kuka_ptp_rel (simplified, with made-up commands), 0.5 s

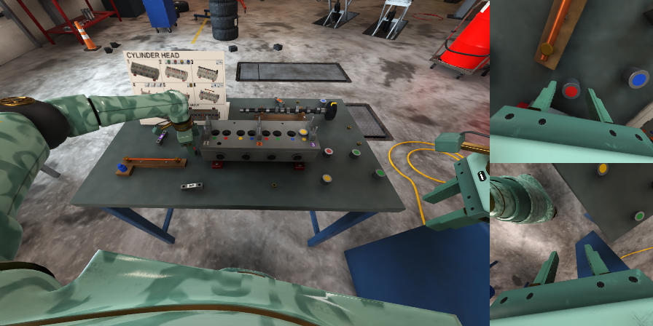R joints 90 86 -73 139 140 -121 26, 301 -338 220, -1 0 -100, 94 -35 -1, 51. L joints 86 42 -101 77 110 -84 -6, 541 289 28, 0 0 -100, 92 38 0, 56. Torso joints 354. Base. Camera 133 11 531, 59 9 -80, 15 -99 0

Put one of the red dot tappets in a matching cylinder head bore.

L: PTP_REL {A1 0.05, A2 -0.05, A3 0.01, A4 -0.06, A5 0.14, A6 -0.11, A7 0.01}
L: GRIP(11.8)
